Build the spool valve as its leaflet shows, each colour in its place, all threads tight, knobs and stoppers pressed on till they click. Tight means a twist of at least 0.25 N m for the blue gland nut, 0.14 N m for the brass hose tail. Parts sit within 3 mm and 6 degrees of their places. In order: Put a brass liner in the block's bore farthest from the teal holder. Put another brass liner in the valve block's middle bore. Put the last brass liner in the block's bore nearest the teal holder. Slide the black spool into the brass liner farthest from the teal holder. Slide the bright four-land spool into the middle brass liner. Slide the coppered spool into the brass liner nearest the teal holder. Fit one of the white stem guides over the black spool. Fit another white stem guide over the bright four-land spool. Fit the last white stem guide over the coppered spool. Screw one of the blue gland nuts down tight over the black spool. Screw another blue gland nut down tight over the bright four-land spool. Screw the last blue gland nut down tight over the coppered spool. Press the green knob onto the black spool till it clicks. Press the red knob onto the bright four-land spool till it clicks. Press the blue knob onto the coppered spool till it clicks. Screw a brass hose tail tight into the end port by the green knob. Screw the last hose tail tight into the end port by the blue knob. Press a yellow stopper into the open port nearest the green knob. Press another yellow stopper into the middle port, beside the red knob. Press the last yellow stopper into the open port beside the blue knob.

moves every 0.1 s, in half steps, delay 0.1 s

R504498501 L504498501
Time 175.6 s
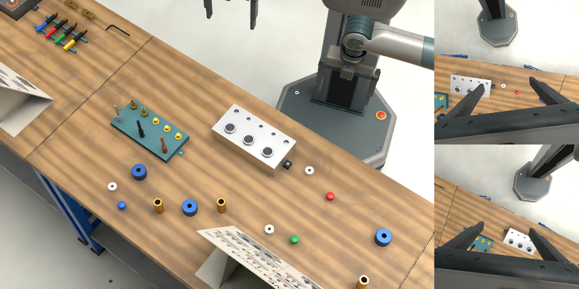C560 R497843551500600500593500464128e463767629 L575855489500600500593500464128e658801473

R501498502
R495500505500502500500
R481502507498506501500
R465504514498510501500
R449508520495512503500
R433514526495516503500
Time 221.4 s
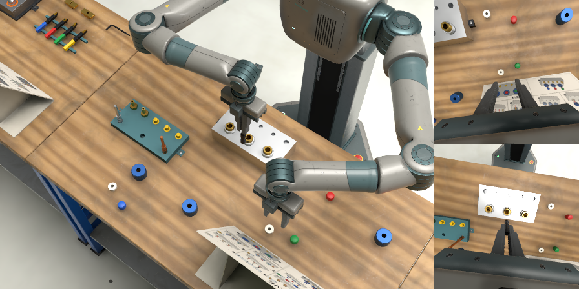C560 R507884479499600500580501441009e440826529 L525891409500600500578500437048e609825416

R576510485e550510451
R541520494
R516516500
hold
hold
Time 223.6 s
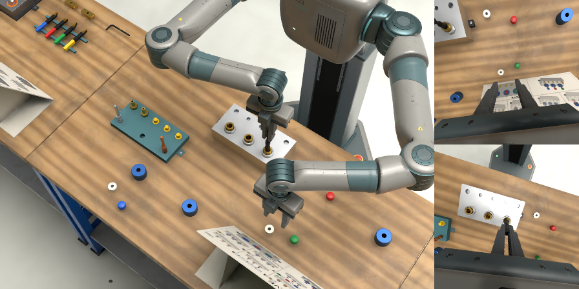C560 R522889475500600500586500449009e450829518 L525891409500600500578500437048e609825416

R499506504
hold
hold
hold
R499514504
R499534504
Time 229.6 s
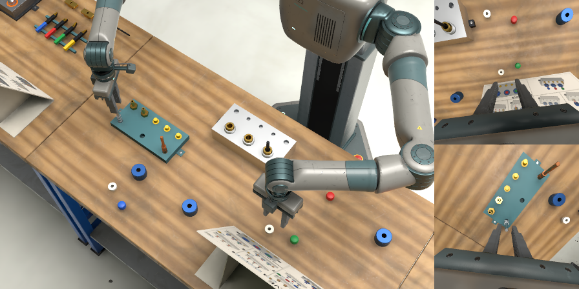C560 R400903516500600500481500402029e415836600 L524891409500600500578500437048e609825416

R502524501500500500500
R502512501500500500471
hold
R502500501
hold
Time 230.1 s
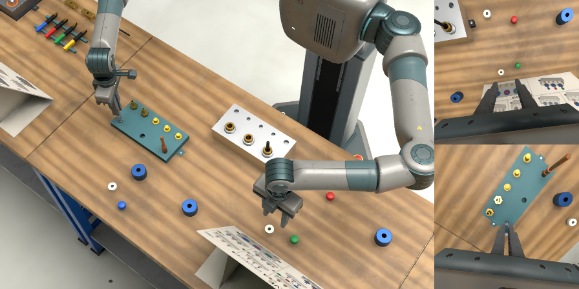C560 R400909516500600500481500402009e415839600 L524891409500600500578500437048e609825416

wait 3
R502478501e499484496
R504460501e498478491
R511446499
R524448496
R551452489500494500500
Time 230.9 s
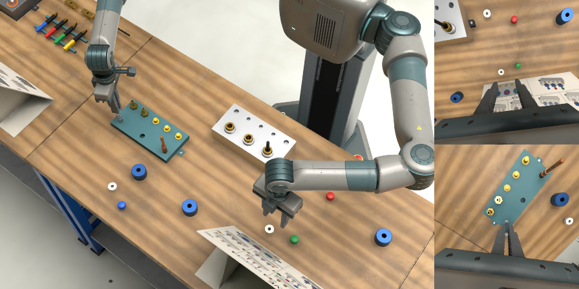C560 R401904515500600500481500402009e415836600 L524891409500600500578500437048e609825416

R580456480500486500500
R613458472500472500500
R635460468501462498500
R646460465502456499500
R650462464502454499500
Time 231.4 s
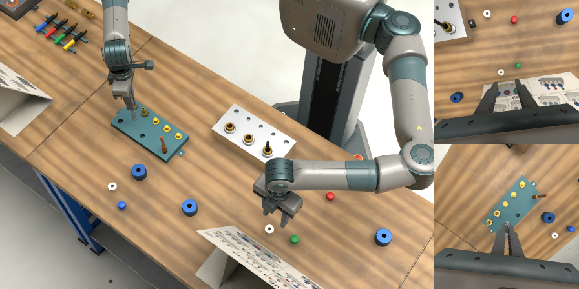C560 R418895511499600499495499400009e415833596 L524891409500600500578500437048e609825416

R651462462501454498500e508484417
R653466462501454498500e511484414
R653470462501454498500e515484405
R653474462500452500500e522484394
R653478462500452500500
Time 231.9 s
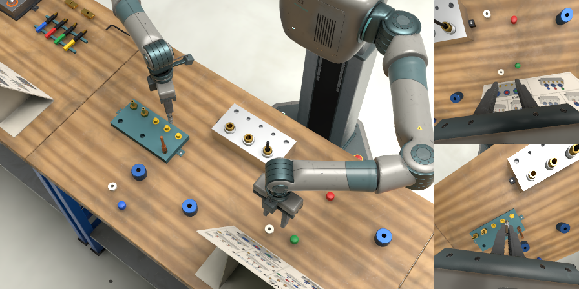C560 R449888502500600500528500404009e416830580 L524891409500600500578500437048e609825416

R652482464501452498500
R654484465501454498500
R652486464501454498500
R652490464501454498500
R648492467501458498500e565492381
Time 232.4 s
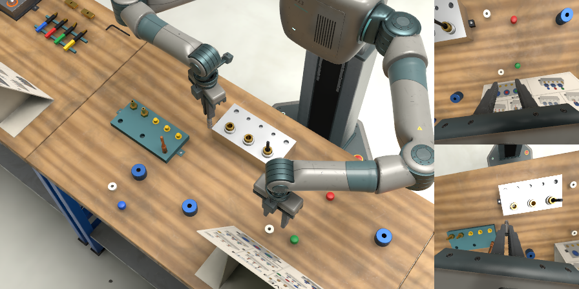C560 R481884494499600500559501419009e424827554 L524891409500600500578500437048e609825416

R630498471499468498500
R603504478498480499500
R568514487498490499500
R536518495
R513516499
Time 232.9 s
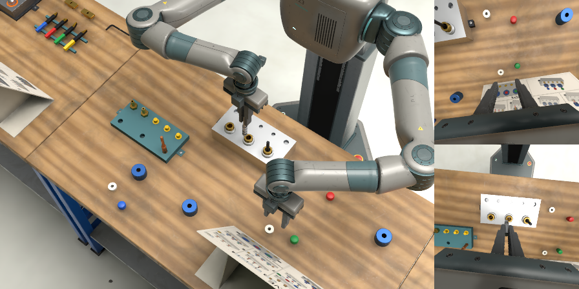C560 R506885487499600500575501434009e436826533 L525891409500600500578500437048e609825416

hold
hold
hold
hold
hold
hold
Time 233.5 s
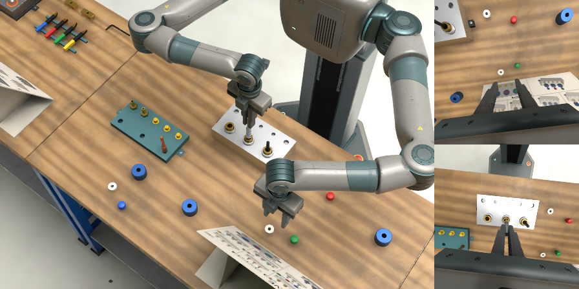C560 R508887486500600500575500434009e437828532 L525891409500600500578500437048e609825416

R497498505
hold
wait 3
R501502504
R500506506
R500508506
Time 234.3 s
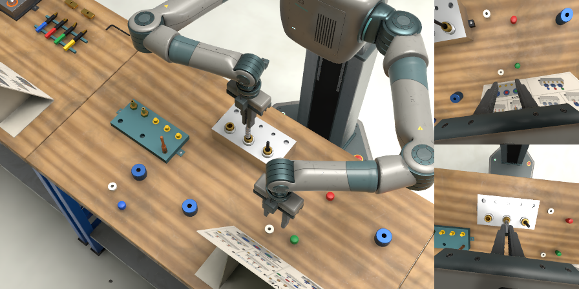C560 R508887487500600500575500434009e437828532 L525891409500600500578500437048e609825416

R501508504
R499508504
R499508504
R499508504
R501508502
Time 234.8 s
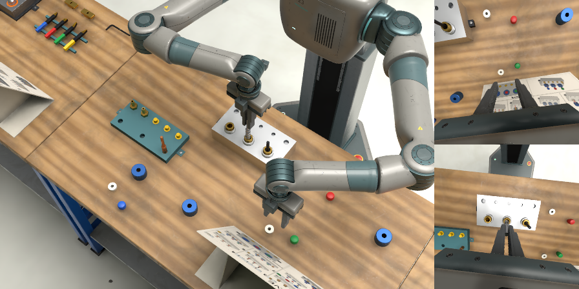C560 R508889487500600500575500434009e437829533 L525891409500600500578500437048e609825416

hold
R499504504
hold
hold
hold
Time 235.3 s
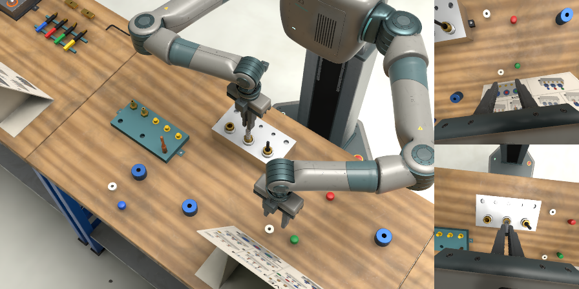C560 R508891487500600500575500434009e437830533 L525891409500600500578500437048e609825416

R499516504
R499534504
R499554504
R499564504
R499560504
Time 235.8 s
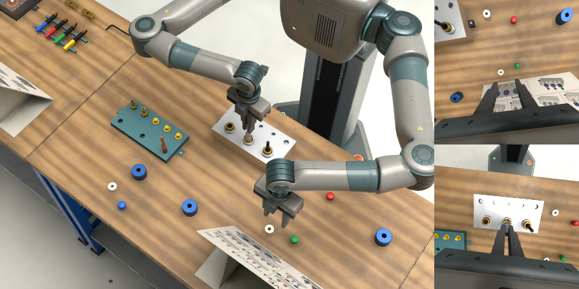C560 R508897487500600500575500434009e437834533 L525891409500600500578500437048e609825416

R499548504
R499528504
hold
hold
hold
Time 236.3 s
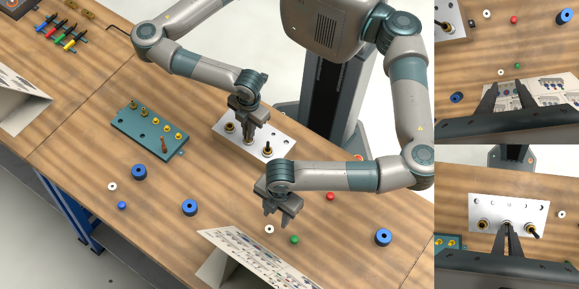C560 R508905487500600500575500434009e437840533 L525891409500600500578500437048e609825416

R499498504500500500515
R499494504500500500512
R499476502
R499456502
R499436502
R493428502
